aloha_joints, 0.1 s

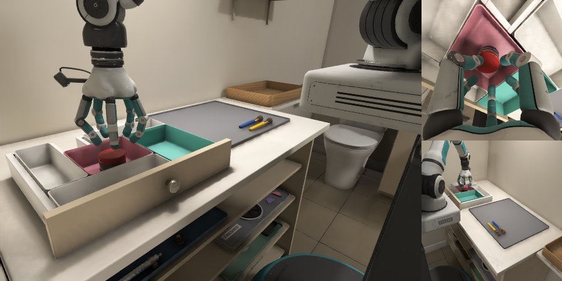R joints -48 44 87 0 48 151, 469 452 898, 1 1 -100, -23 -97 -1, 60, tips 0 -38 147, 36 -12 147, 22 30 147, -22 31 147, -36 -12 147. Torso joints 694. Base. Camera -16 703 1103, 59 -71 -38, -76 -65 4
[-0.834, 0.767, 1.522, 0.001, 0.835, 2.635, 0.38, 0.000, -0.038, 0.147, 0.036, -0.012, 0.147, 0.022, 0.030, 0.147, -0.022, 0.031, 0.147, -0.036, -0.012, 0.147, 0.694, 0.000, 0.000, 0.000]

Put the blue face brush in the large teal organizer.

[-0.780, 0.679, 1.659, -0.003, 0.797, 2.713, 0.33, 0.000, -0.036, 0.146, 0.033, -0.011, 0.146, 0.021, 0.028, 0.146, -0.021, 0.028, 0.146, -0.033, -0.011, 0.146, 0.694, 0.000, 0.000, 0.000]
